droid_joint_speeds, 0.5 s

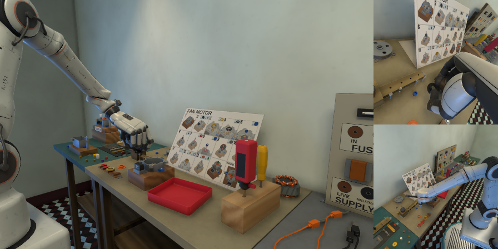R joints -24 14 112 -66 71 104, 598 86 84, 14 2 -99, 33 -94 3, 6, tips 25 47 155, 25 86 157, 9 63 91, -14 60 82, -31 59 74. Torso joints 399. Base. Camera -56 -627 366, 81 56 -17, 57 -82 -1

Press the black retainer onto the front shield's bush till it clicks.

[0.44, -0.52, 0.49, 0.05, -0.56, -0.35, 1.00, 0.000, 0.000, 0.000, 0.000, 0.000, 0.000, 0.000, 0.000, 0.000, 0.000, 0.000, 0.000, 0.000, 0.000, 0.000, 0.000, 0.000, 0.000, 0.000]
